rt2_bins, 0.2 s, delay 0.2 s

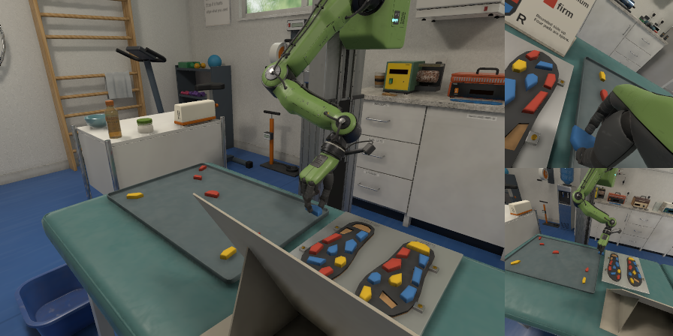R 260 -478 59, 1 0 -100, -8 -100 0, 11, tips 15 30 124, 16 67 125, 6 44 63, -10 42 56. Base. Camera 760 -1029 452, -77 53 -36, 58 82 -2

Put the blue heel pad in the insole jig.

0 128 128 128 128 128 128 255 128 128 128 128 128 128 128 128 128 128 128 128 128 128 146
